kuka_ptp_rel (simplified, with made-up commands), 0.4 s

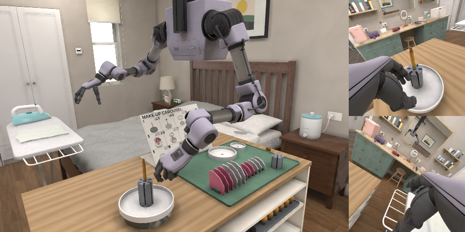R joints -23 54 126 19 -51 44, 439 -412 345, 19 2 -98, 98 -7 19, 96, tips 15 -12 123, 26 105 124, 5 106 125, -16 106 122, -40 102 103. L joints -14 17 108 42 -57 -3, 393 256 161, -6 -39 -92, -99 17 0, 38, tips 15 -20 124, 23 -74 126, 5 -73 125, -11 -40 66, -27 -38 59. Torso joints 679. Base. Camera 839 913 603, -58 -77 -26, -80 60 -4

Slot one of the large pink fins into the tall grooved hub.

R: PTP_REL {A1 0.24, A2 -0.22, A3 -0.04, A4 0.11, A5 -0.16, A6 -0.29}
L: PTP_REL {A1 -18.38, A2 -6.43, A3 11.04, A4 -20.88, A5 8.02, A6 3.11}
L: GRIP(14.3)
L: SET_thumb({thumb_x 0.0, thumb_y -8.3, thumb_z 0.1})
L: SET_index({index_x -1.0, index_y 8.2, index_z 0.1})
L: SET_middle({middle_x 0.0, middle_y 7.2, middle_z 0.0})
